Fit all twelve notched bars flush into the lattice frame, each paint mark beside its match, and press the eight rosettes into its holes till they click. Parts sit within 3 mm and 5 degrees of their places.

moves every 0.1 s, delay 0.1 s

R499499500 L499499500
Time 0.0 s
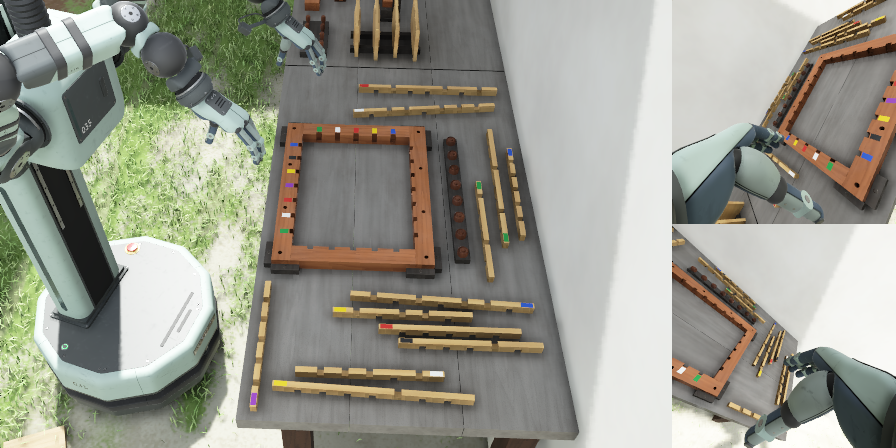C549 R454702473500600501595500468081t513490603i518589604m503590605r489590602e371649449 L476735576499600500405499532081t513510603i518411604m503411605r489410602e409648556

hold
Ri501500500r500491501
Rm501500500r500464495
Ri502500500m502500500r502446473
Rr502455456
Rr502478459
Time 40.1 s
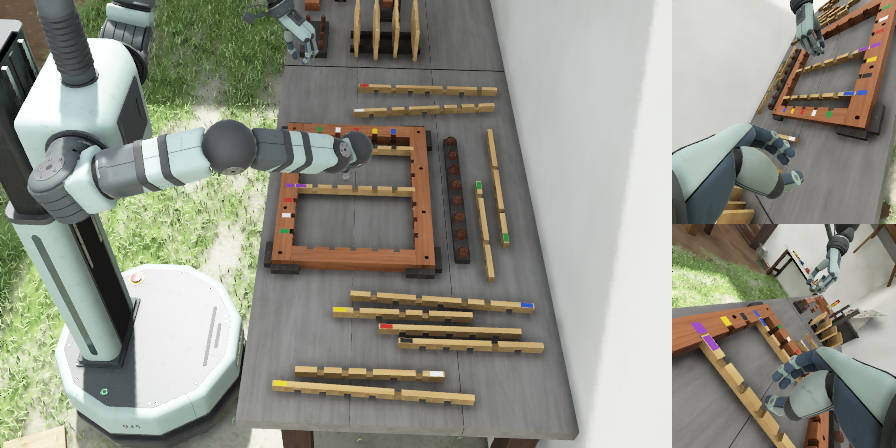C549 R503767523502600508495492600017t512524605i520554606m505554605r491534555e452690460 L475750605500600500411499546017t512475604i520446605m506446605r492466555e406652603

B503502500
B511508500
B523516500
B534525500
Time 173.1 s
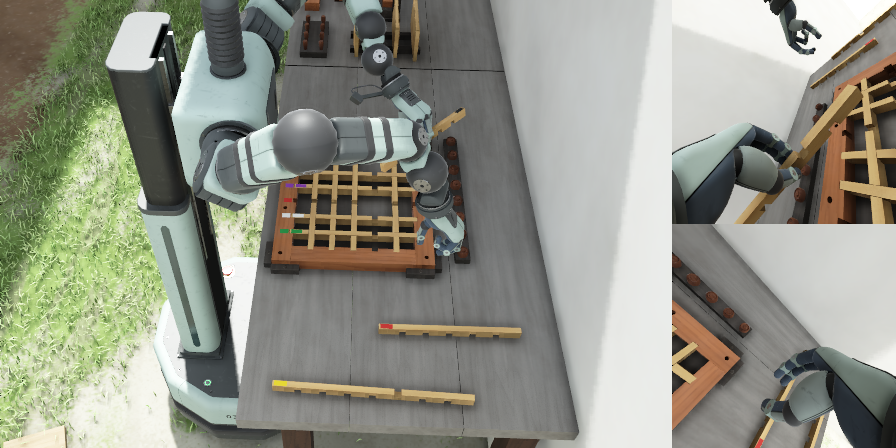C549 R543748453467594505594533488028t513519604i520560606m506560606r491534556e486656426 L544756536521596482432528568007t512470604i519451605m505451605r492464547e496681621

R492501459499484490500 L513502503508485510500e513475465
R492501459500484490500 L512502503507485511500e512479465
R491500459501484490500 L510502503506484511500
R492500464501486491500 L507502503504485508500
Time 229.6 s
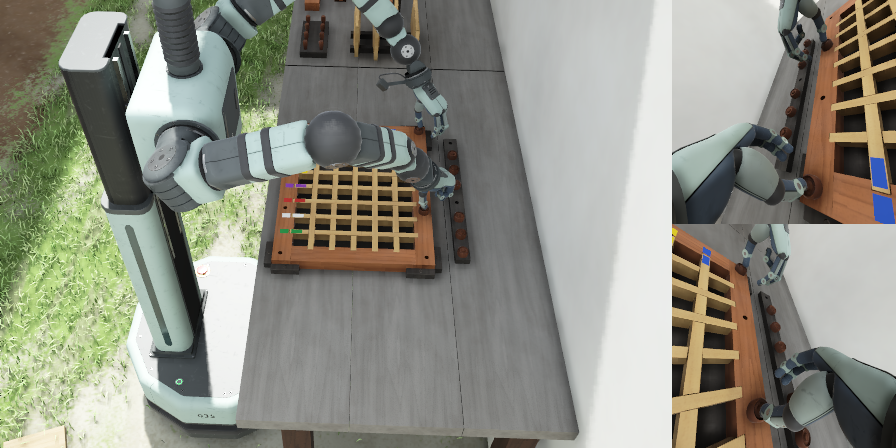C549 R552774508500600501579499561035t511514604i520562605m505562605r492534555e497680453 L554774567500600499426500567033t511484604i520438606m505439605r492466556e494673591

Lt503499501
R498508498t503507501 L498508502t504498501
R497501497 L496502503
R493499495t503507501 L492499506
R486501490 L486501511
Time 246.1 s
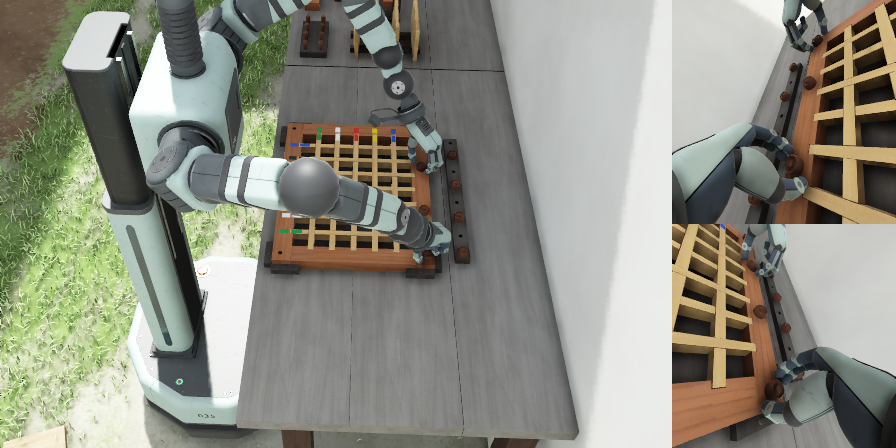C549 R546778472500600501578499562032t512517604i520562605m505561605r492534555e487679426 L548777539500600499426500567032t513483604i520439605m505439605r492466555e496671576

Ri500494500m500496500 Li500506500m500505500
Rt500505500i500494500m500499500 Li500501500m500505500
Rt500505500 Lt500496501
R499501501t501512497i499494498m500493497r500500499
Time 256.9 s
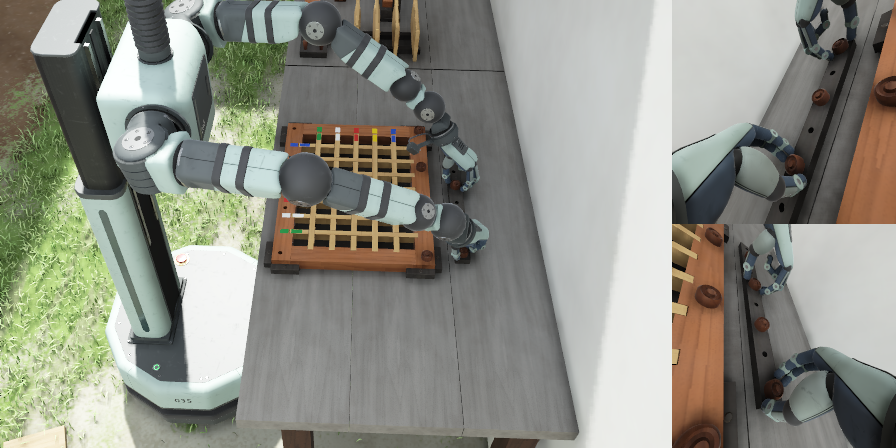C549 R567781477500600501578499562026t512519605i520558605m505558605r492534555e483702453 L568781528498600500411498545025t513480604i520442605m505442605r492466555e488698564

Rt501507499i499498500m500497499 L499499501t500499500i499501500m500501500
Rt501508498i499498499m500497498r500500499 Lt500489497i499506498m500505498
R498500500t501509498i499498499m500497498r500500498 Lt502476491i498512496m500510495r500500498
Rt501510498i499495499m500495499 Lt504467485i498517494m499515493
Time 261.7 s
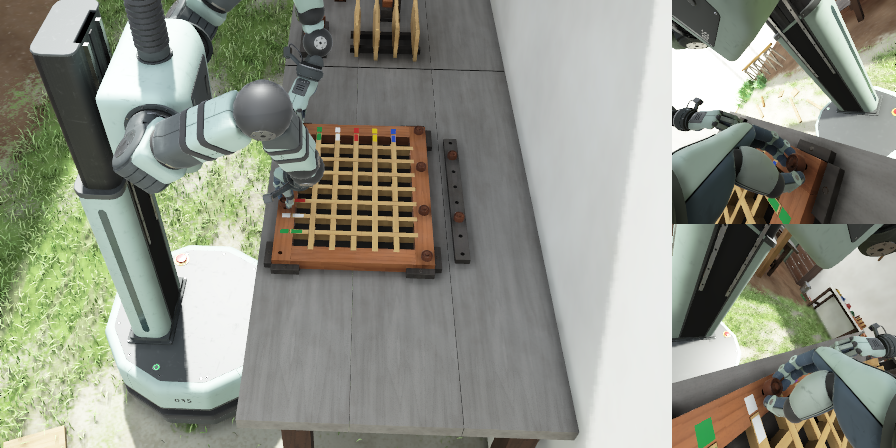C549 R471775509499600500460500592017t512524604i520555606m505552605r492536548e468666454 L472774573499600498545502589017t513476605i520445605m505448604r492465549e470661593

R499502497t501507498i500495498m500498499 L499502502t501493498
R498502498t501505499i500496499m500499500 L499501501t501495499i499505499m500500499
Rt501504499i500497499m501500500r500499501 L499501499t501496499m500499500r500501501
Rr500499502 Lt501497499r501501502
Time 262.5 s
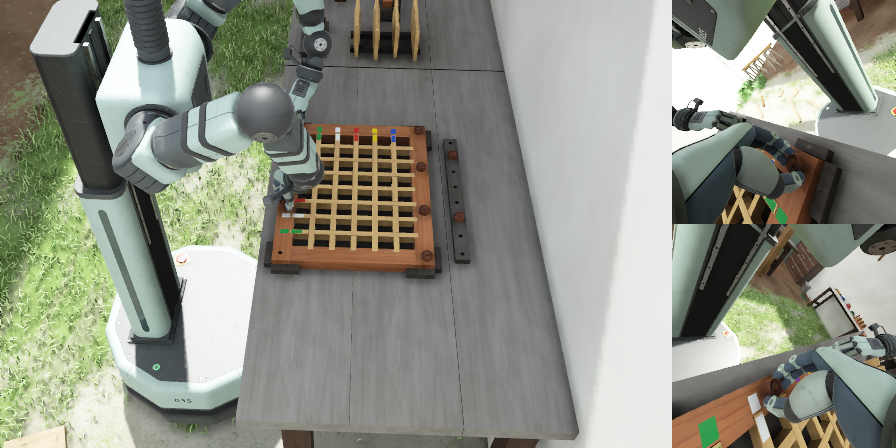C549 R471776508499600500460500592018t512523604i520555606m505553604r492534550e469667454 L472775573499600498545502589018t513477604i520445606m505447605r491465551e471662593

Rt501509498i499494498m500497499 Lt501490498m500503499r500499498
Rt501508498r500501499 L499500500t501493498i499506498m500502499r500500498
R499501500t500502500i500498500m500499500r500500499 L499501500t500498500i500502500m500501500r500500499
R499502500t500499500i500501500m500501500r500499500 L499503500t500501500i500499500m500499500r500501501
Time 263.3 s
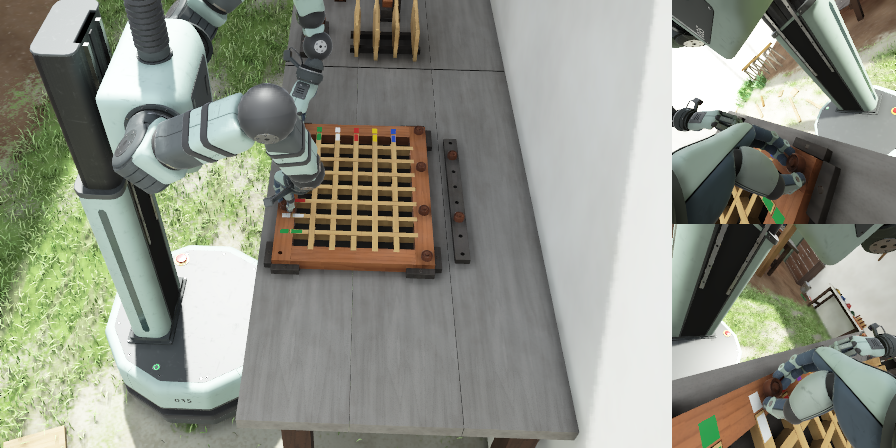C549 R471777508499600500460500592021t512522604i520556606m505554604r492534550e470668454 L472777573499600498545502589021t513478605i520444606m505446604r491466550e472663593

R499496500t500495500i500506500m500506500r500500501 L499495500t500506500i500493500m500493501r500500502
R499492500m500506501r500500503 L499492500t500505500i500495500r500500503
R499490499i500503500r500500504 L499490500t500503500r500500504
R498491500 L498491499m500498500
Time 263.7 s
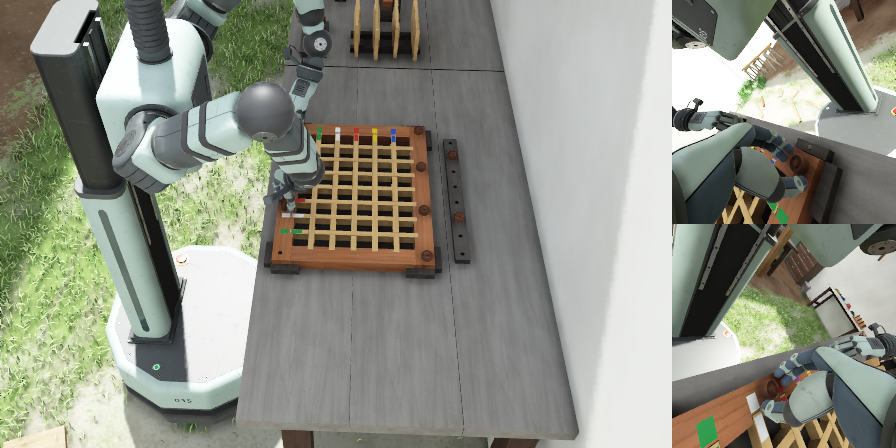C549 R471775508499600500460500592031t512517604i520562606m505560605r492534552e469667454 L472775573499600498545502589032t512483605i520438606m505440605r491466553e470662593

R496494504m500501500r500500502 L496494495
R495497509501501500500m500501500 L493498491500501500500i500501499
R494499511r500500501 L492499489501501500500r500500501
R493500510501501500500 L492500489
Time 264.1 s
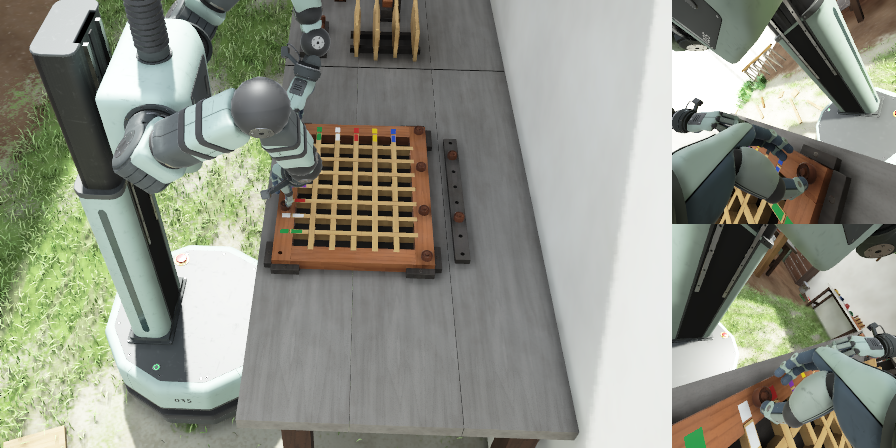C549 R470773511499600501461499592032t512517604i520562606m505561605r492534555e468665455 L471773570499600499546502589033t512484605i520438605m505439605r491466555e469659592

R495502507 L494502493
R497505503 L496504497
R499507500 L499506500
R500508499 L499509500t500499500
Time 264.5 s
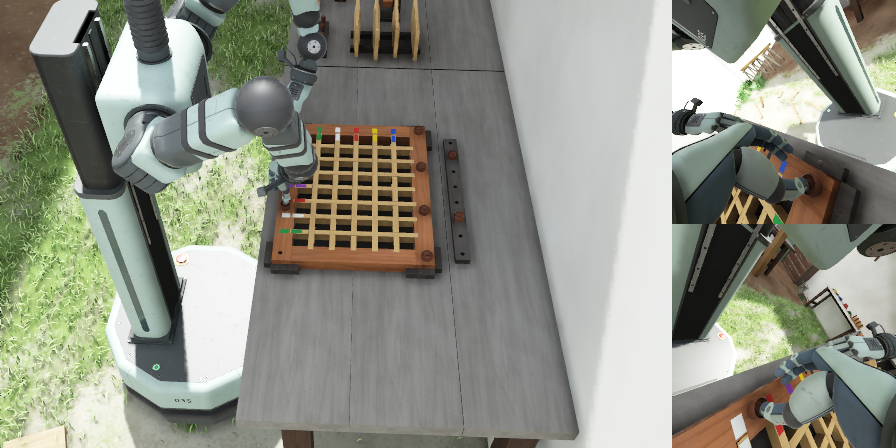C549 R468774513500600501461499592034t512515604i520562606m505562605r492534555e469666457 L469773568499600500546501589034t512485605i520439605m505439605r491466556e469659589

R500510499t501503500 L500510500t501498500
R500511499 L500512501t501497500
R501512499 Lt501495500
Rt502505501 L501512502499500501500
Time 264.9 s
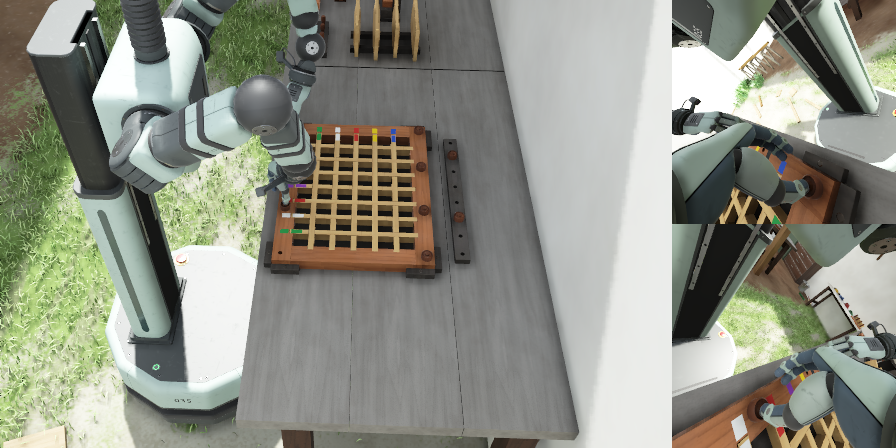C549 R468774513501600500461500592035t512514604i520562606m505562605r492534555e470666458 L469774568501600501546499589035t512486604i520439605m505439605r491466556e470659588

Lt502494501
Rt502506501
R500510498 L501510501t502494501
R501505497t502506500 L501504502t502493501
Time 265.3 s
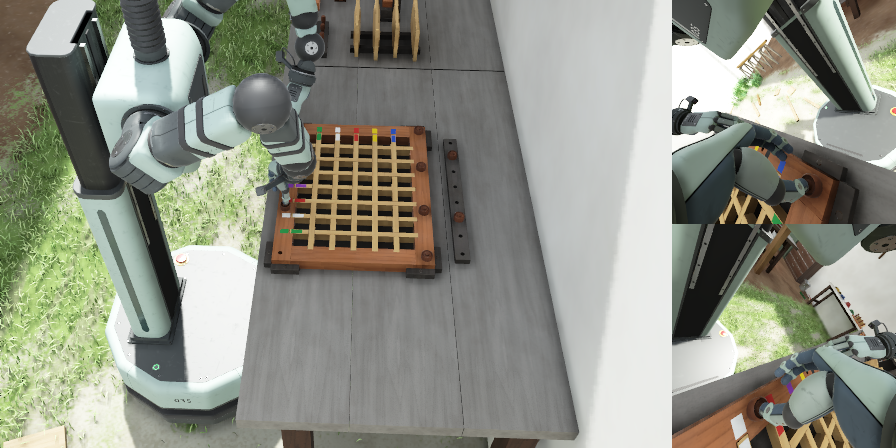C549 R468774513501600500461501592034t512515605i520562606m505562605r492534555e469666458 L469774568501600502546497589034t512485604i520439605m505439605r491466556e469659588

R502499495t502506500 L502499505
R504500489 L505500511
R505503483 L507503516t501497500
R502507487t499498500 L504507512t500502500
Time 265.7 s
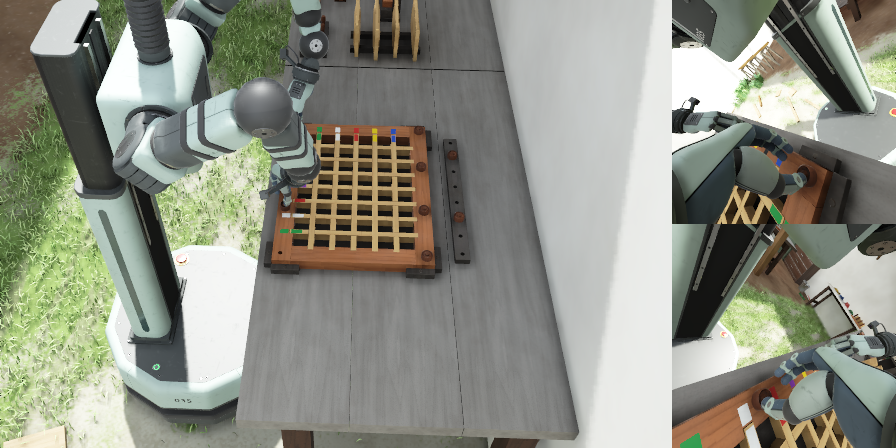C549 R470774510500600501461499592028t514521605i520562606m505562605r492534555e468666455 L471774571500600501546500589028t514479605i520439605m505439605r491466556e469659590

R500510495t499496500 L501510505t499504500
R499508499 L499508500
R500503500 Lt499503499
hold
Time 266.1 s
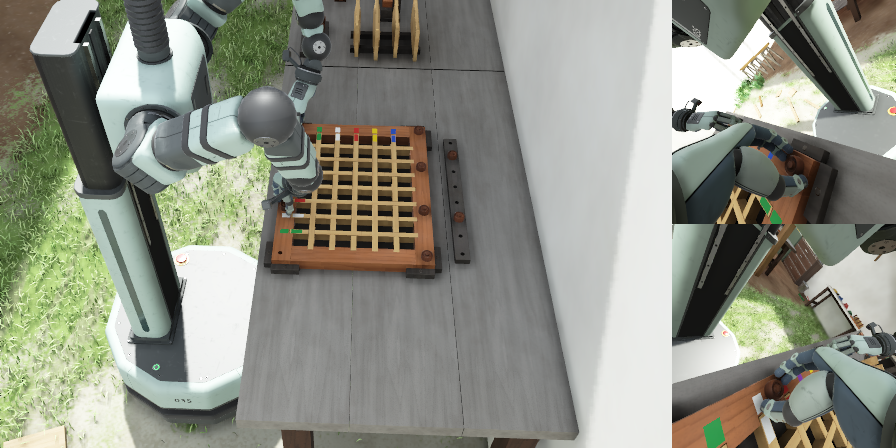C549 R470777508499600501461499592031t513518605i520562606m505561605r492534555e470668453 L471777573499600500546501589030t513482605i520439605m505439605r491466556e472663592

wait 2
Ri499499500 Lm500499500
Rt499498500
Ri499499499
Rt499504500i500496500m500496500 Lt500497500i500503500m500503500
Rt500505500i500495500m500495500 Lt500496500i500504500m500505500
Rm500495500 Lt500496500i500504500
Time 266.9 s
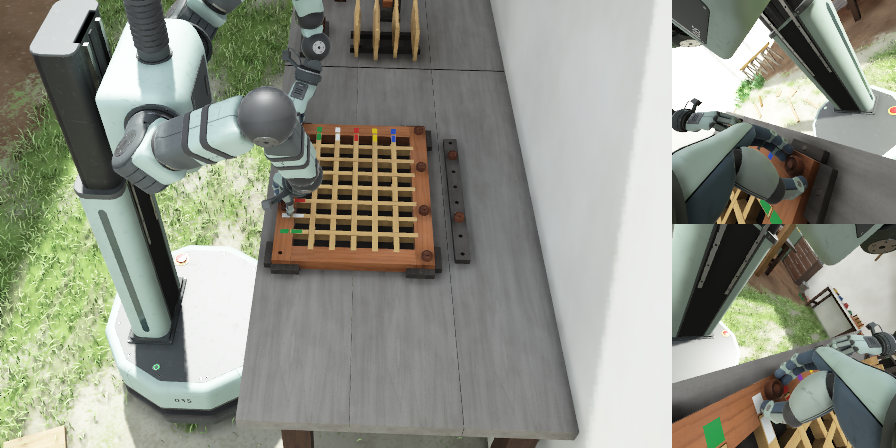C549 R470777508500600501461499592030t513518605i520560605m505560605r492534555e470668453 L471777573499600500546501589030t513482604i520440605m505440605r491466556e472663592

Rt500505500i500495500m500495500 Lt500496500i500504500m500505500
Rt500505500 Lt500497500i500504500m500504500
Rt501513497i499493498m500495498r500500499 Lt500501500i500499500m500499500
Rt502524491i499488496m499490495r500500497 Lt501488497i499504499m500504498r500500499
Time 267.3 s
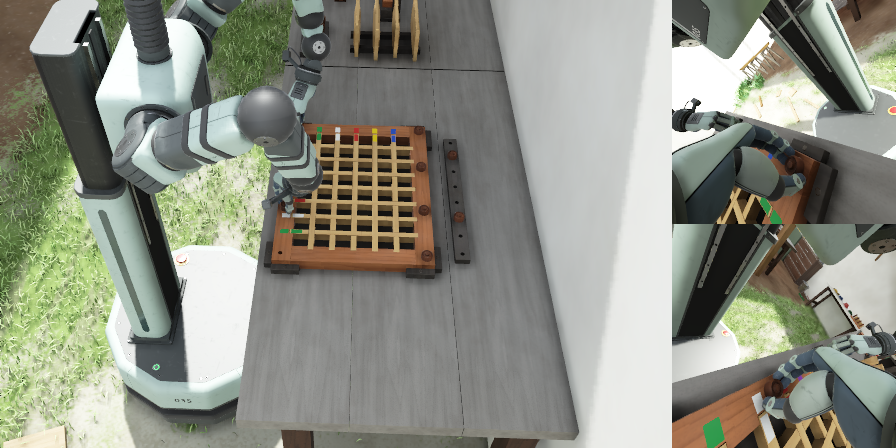C549 R470777508500600501461499592021t513522605i520556606m505555605r492534555e470668453 L471777573499600500546501589021t513479604i520445605m505445605r491466556e472663592

Rt502519493i499490496m500492496 Lt503475491i498511496m500510495r500500497
Rt502519493i499488496m500491496 Lt504467485i498516494m499515493
Rt502517495i498489497m500492498r500500498
Rt501515495i498490497m500493498r500500498 Lt504468485i498516494m499514494r500500498
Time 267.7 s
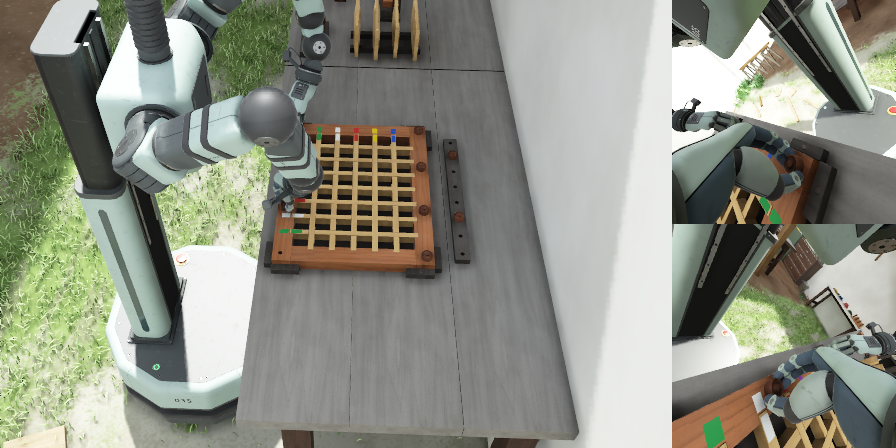C549 R471777508499600501461499592017t513525604i520555605m505553604r492534552e470668453 L472777573499600500546500589016t512475603i520446604m505447604r491466553e472663592

R498499500t501516495r500500498 L499498499t504469486r500500498
Rt501513496i499492498m500495498r500500498 Lt504471487i498515495m500513495r500500498
Rt501511497i499493498m500496499r500500498 Lt504475490i498513496m501510496r500500498
R499499499r500500498 Lt502483495i498508498m501506498r500500498
Rt501510498i499494499m500497499r500501498 Lt501490498i499505499m501503499r500499498
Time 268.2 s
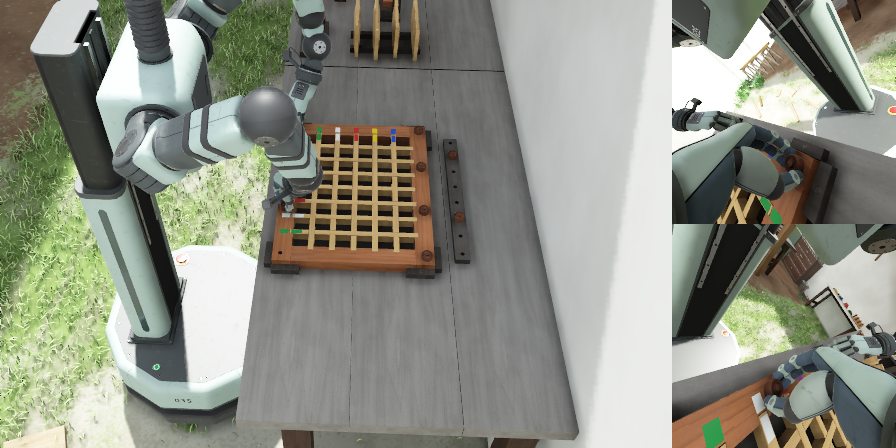C549 R471777508499600501461499592017t512524604i520554605m505553605r492534549e470668453 L472777573499600500546501589016t513475604i520446605m504448604r491466550e472663593

Rt501509498 Lt500492498i499504499m500502499r500499498
Lt500496499i500502500m500499500r500499498
Rt501507498i499495498m500498499r500501499 Lt500497499r500499499
Rt501504499i500497499m500499499 Lt500498500i500501500
Rt499500500i500499500m500499500r500499500 Lt500499500i500501500m500501500r500500501
Rt500499500i500501500m500501500r500499501 Lt500499500i500500499r500501501
Lt500500499i500499500m500499500
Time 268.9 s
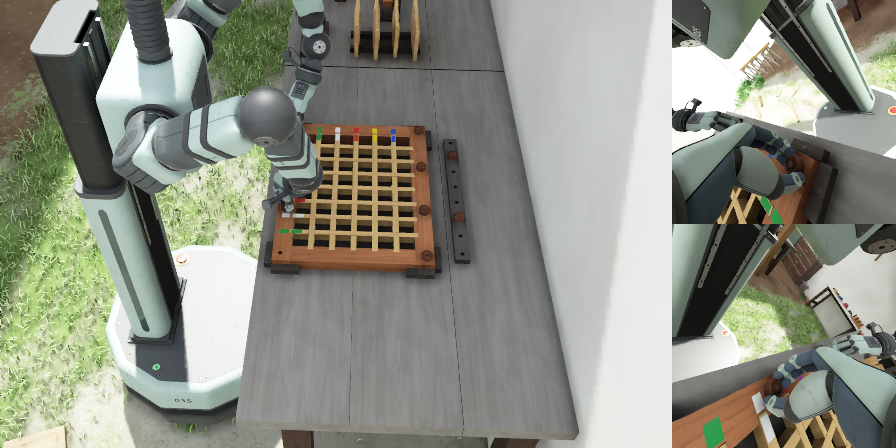C549 R471777508499600501461499592021t512522605i520556606m505555605r492534548e470668453 L472777573499600500546501589020t512478605i520444605m505447605r491465549e472663593

Rt500499500i500501500m500501500 Lt500501500
Rt500499500i500501500m500501500 Li500498500m500498500
R499499500t500495500i500505500m500505500 Lt500505500i500495500m500495500
Rt500495500i500506500m500508500r500499503 Li500494500m500493500r500501503
Ri500504500m500506500r500499505 Li500496500r500501505
R499500500m500503500
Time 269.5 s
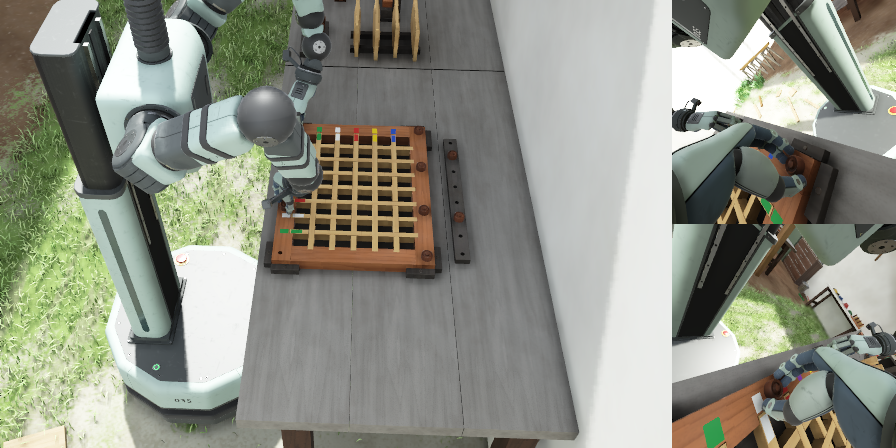C549 R470777508499600501461499592028t512519605i520560606m505559605r492534549e470668453 L472777573499600500546501589028t512482604i520440605m505442605r491466549e472663592

Rr500500504 Lr500500504
Rr500500503
R499495500 L499495500
R499486500 L499486500
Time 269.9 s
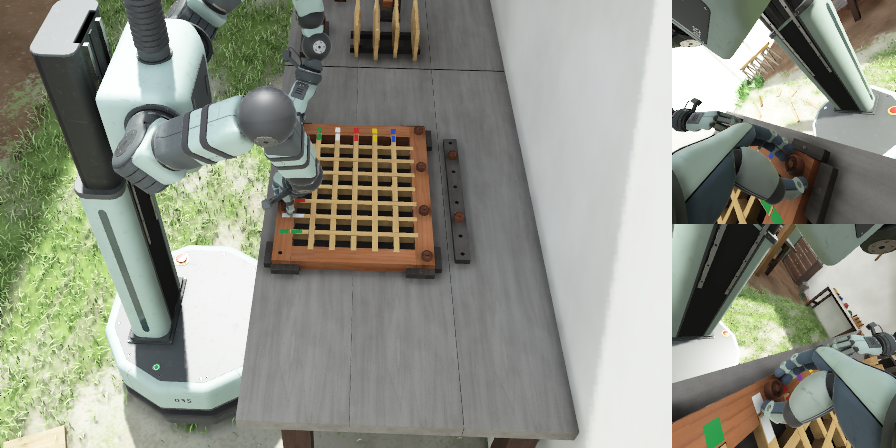C549 R470777508499600501461499592032t512517604i520562606m506562605r492533555e469667453 L472777573499600500546501589032t512483604i520439605m505439605r491466555e471662592

R507482499500503500500 L507481498500497500500
R521484498500509500500 L521483494500491500500
R538490497500515500500 L538490490500485500500
R552495497500520500500 L552496487500480500500
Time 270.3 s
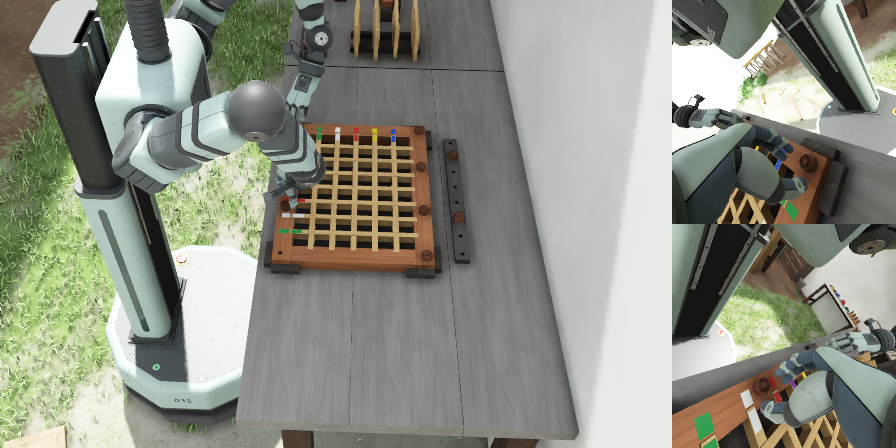C549 R474771507500600501467499594032t512517604i520562606m506562605r492533555e466664452 L476771572499600500541500591032t512483604i520439605m505439605r491466555e468658593

R560499497500523500500 L559499485499477500500
R562499497500524499500 L560499485499476499500
R561499496500525499500 L560499485500476499500
R560498496500525499500e512518499 L560499485500476499500
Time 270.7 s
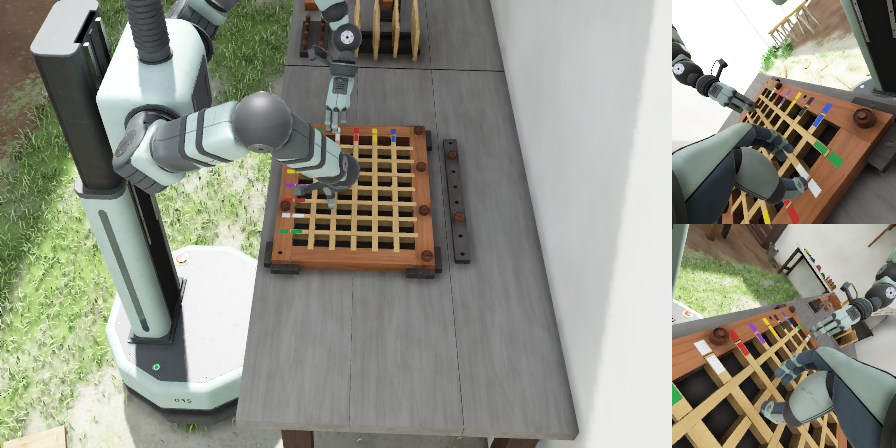C549 R499770506499600501497499600032t512517604i520562606m506562605r492533555e469668450 L500770567499600499511501599032t512483604i520439605m505439605r491466555e471663597

R561499496500525499500 L560499484500475499500
R562499496500524499500 L560500484500475499500
R561499497500524499500 L560499484499476500500
R561499496500524499500 L560499485499476500500
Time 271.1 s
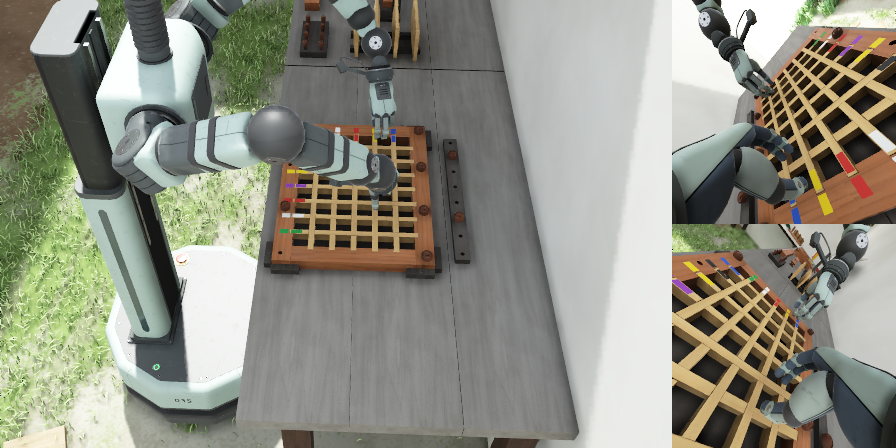C549 R525770505500600501533499594032t512517604i520562606m506562605r492533555e474675451 L526770561500600500475500597032t512483604i520439605m505439605r491466555e477671596

R560499497500524499500 L560499485500476499500
R559499496500524499500 L559499485500476499500
R555499496500522499500 L554499485500478499500
R548499497500520499500 L547500487500481499500
